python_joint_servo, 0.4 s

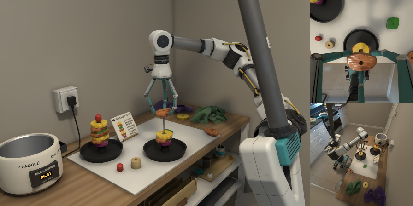R joints 147 32 -103 84 -59 102 -6, 572 -84 1021, 0 0 -100, -53 -85 0, 61, tips 0 -37 199, 30 19 199, -34 19 199. Torso joints 134. Base. Camera -104 776 1411, 61 -73 -31, -77 -63 -4
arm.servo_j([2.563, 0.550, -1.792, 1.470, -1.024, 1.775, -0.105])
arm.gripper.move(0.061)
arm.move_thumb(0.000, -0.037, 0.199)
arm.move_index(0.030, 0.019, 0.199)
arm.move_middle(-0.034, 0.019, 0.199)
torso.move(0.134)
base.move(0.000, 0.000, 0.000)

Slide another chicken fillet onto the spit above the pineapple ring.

arm.servo_j([2.561, 0.549, -1.790, 1.470, -1.023, 1.771, -0.101])
arm.gripper.move(0.046)
arm.move_thumb(0.000, -0.031, 0.198)
arm.move_index(0.022, 0.016, 0.198)
arm.move_middle(-0.023, 0.013, 0.197)
